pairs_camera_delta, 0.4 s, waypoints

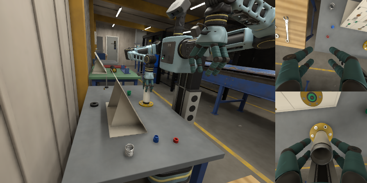R 75 -19 949, -7 95 31, -21 -32 92, 51, tips 19 -34 131, 19 33 132, -19 33 131, -19 -33 131. L 229 -74 427, -7 95 31, -44 -31 84, 41, tips 19 28 131, 19 -29 131, -19 -28 131, -19 28 131. Base. Camera 401, 6 -95 -31

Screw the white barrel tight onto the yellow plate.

R: position x=+0 y=+0 z=+0 rotation rx=+1.2 ry=-15.4 rz=-5.2 grip=-1 thumb thumb_x=+0 thumb_y=+0 thumb_z=+0 middle middle_x=+0 middle_y=+0 middle_z=+0 ring ring_x=+0 ring_y=+0 ring_z=+0 | L: position x=+0 y=+0 z=+0 grip=-1 thumb thumb_x=+0 thumb_y=+0 thumb_z=+0 index index_x=+0 index_y=+0 index_z=+0 middle middle_x=+0 middle_y=+0 middle_z=+0 ring ring_x=+0 ring_y=+0 ring_z=+0 | base forward=+0 left=+0 turn_left=+0.0
